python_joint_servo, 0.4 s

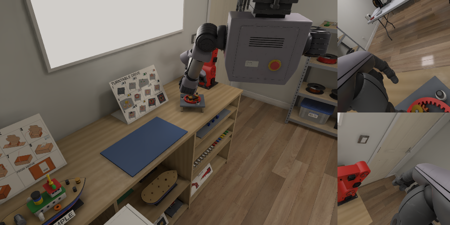R joints 78 -23 73 161 115 -172, 622 38 645, 0 0 -100, 100 0 0, 96, tips 15 -12 123, 26 105 124, 5 106 125, -16 106 122, -40 102 103. L joints 17 14 97 53 -107 -73, 469 250 180, 0 1 -100, -4 100 1, 32, tips 15 -14 124, 23 -78 125, 5 -44 74, -11 -40 66, -27 -38 59. Torso joints 762. Base. Camera -1000 219 891, 83 14 -54, 17 -99 0
right.servo_j([1.362, -0.406, 1.266, 2.808, 2.003, -3.010])
right.gripper.move(0.096)
right.move_thumb(0.015, -0.012, 0.123)
right.move_index(0.026, 0.105, 0.124)
right.move_middle(0.005, 0.106, 0.125)
right.move_ring(-0.016, 0.106, 0.122)
right.move_little(-0.040, 0.102, 0.103)
left.servo_j([0.302, 0.242, 1.687, 0.919, -1.862, -1.265])
left.gripper.move(0.032)
left.move_thumb(0.015, -0.014, 0.124)
left.move_index(0.023, -0.078, 0.125)
left.move_middle(0.005, -0.044, 0.074)
left.move_ring(-0.011, -0.040, 0.066)
left.move_little(-0.027, -0.038, 0.059)
torso.move(0.762)
base.move(0.000, 0.000, 0.000)

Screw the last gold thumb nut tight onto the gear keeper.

right.servo_j([1.362, -0.406, 1.266, 2.807, 2.003, -3.011])
left.servo_j([0.141, 0.106, 2.085, 0.685, -1.806, -0.773])
left.move_middle(0.005, -0.043, 0.074)
